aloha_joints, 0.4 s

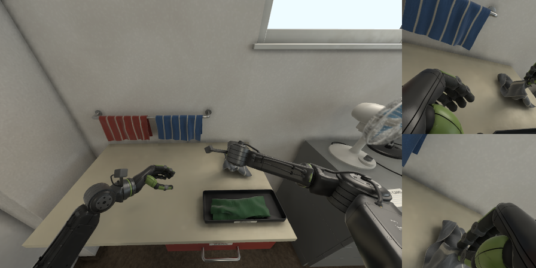R joints 71 35 -80 104 23 -84 82, 584 -141 916, 26 -5 -96, 94 -23 26, 0, tips 16 39 125, 23 53 126, 4 50 127, -13 47 122, -27 49 109. L joints 5 35 -7 125 59 -54 53, 443 120 932, 8 -86 -50, -100 -9 -1, 46, tips 15 -16 124, 21 -78 126, 4 -77 125, -13 -78 121, -27 -80 109. Torso joints 393. Base. Head 0 34. Camera 111 0 1380, 82 0 -57, 0 -100 0
[0.081, 0.609, -0.130, 2.181, 1.021, -0.936, 0.932, 0.48, 0.015, -0.016, 0.124, 0.021, -0.078, 0.126, 0.004, -0.077, 0.125, -0.013, -0.078, 0.121, -0.027, -0.080, 0.109, 1.243, 0.605, -1.390, 1.807, 0.406, -1.472, 1.439, 0.00, 0.016, 0.039, 0.125, 0.023, 0.053, 0.126, 0.004, 0.050, 0.127, -0.013, 0.047, 0.122, -0.027, 0.049, 0.109, 0.393, 0.000, 0.000, 0.000, -0.002, 0.602]

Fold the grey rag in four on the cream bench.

[0.081, 0.609, -0.129, 2.182, 1.021, -0.937, 0.933, 0.48, 0.015, -0.016, 0.124, 0.021, -0.078, 0.126, 0.004, -0.078, 0.125, -0.012, -0.078, 0.121, -0.027, -0.080, 0.109, 1.336, 0.643, -1.384, 1.919, 0.392, -1.457, 1.389, 0.00, 0.019, 0.071, 0.110, 0.020, 0.034, 0.118, 0.005, 0.039, 0.120, -0.013, 0.048, 0.122, -0.027, 0.049, 0.109, 0.393, 0.000, 0.000, 0.000, -0.002, 0.602]
